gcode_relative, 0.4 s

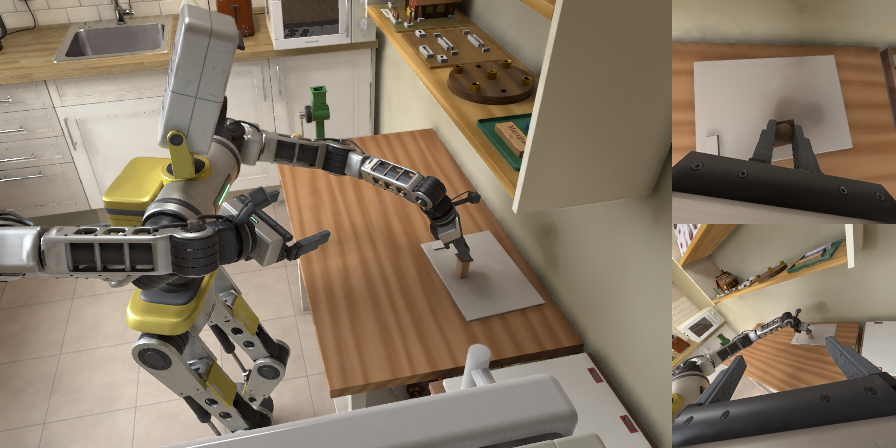R 323 -225 1292, 50 81 -30, 80 -56 -20, 110. L 656 167 909, 50 3 -87, 7 -100 0, 22. Base. Camera 500 -946 1854, -12 78 -62, 99 14 -2

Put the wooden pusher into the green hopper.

T2 G91 G1 X-2.1 Y3.8 Z22.3 A0.0 B-0.7 C0.8 S11.5
